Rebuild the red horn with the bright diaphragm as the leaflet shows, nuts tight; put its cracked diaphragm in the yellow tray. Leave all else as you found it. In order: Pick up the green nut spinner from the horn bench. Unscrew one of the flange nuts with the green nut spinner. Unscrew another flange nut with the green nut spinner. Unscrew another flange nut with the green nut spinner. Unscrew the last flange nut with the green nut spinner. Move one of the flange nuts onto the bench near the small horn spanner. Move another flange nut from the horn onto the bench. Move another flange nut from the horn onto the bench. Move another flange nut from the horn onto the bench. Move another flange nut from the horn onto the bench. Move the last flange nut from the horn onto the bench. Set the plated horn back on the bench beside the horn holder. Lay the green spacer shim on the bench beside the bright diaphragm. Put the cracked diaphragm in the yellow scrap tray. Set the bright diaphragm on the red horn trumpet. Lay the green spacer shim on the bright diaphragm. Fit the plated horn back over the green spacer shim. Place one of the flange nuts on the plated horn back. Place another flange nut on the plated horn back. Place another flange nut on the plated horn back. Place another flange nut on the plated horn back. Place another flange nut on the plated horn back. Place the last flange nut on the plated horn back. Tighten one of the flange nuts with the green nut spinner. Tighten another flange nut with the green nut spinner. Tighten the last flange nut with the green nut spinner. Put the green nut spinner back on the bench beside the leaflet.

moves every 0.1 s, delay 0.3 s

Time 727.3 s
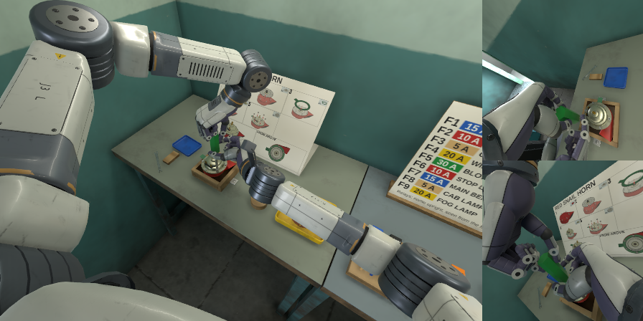C548 R481617372412531536538500592022t515521624i515573625m506544573r490541565l478540558e575601277 L480606373500600500599500517011t515473624i515437625m506456570r490460562l479460556e437532341 E524548

Rl500499501 L500500500500515500500m500500497r500499497l500499498
L499500501500529500500e490490496
L500500501500543500500m500500497l500499498
L500500500500553500500m500499498r499499499
L500500500500554500500e466492489
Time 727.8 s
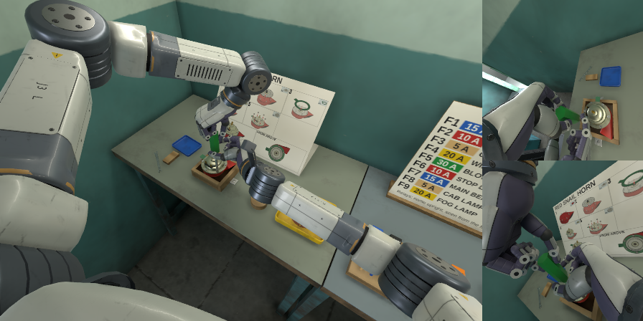C548 R481617372412531536538500592022t515521624i515573625m506543574r490540566l479539559e575601277 L480606373500600500600500503011t515473624i515437625m506456566r491459558l479460553e436532340 E524548

L500500501500555499500e459501487
L500500501500555500500m500499499r500499499l500499499
L500501500500555500500
L501500499500555500500e446521476
L501500499500555499500
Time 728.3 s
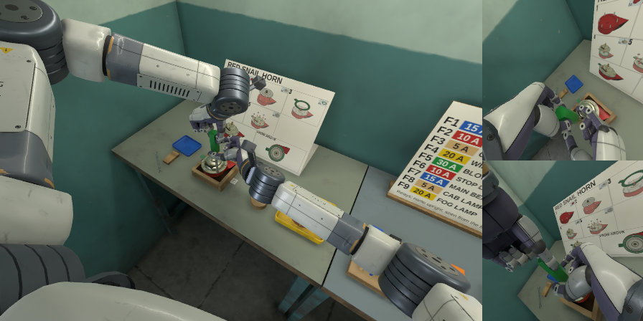C547 R481617372412531536538500592022t515521624i515573625m506543574r490540566l479539560e575601277 L480606373500600500569500428012t515473624i515437625m506455564r490458557l478459552e423528336 E524548

L500501500500555499500
L500500501500551499500
L500500500500545499500e478506482
L500501500500540499500
L501501500500538500500
